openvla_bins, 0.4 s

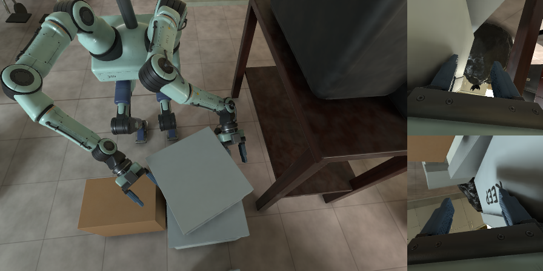R -197 214 773, 65 74 21, 69 -68 25, 79. L 132 104 842, 22 97 6, 92 -23 32, 58. Camera 1194, 2 -51 -86

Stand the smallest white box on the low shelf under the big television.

142 136 125 129 104 87 224 111 93 148 128 103 87 169
